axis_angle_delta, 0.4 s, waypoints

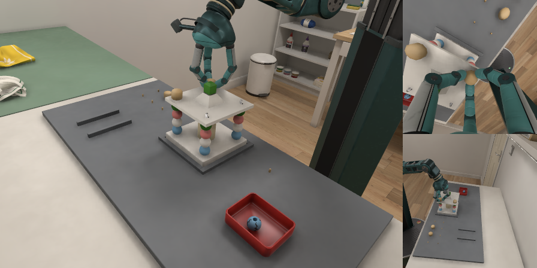R 400 185 152, 0 0 -100, -75 -66 0, 20, tips 0 -16 151, 17 10 151, -16 9 151. Base. Camera 426 835 429, -1 -83 -56, -100 -2 5

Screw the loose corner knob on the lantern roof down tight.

position: 0.0 -0.1 0.5; rotation: -0.26 -0.15 0.95 1.7; gripper: 2.3; thumb: 0.0 -0.2 0.0; index: 0.1 0.0 0.0; middle: -0.1 0.0 0.0
base: 0.0 0.0 0.0
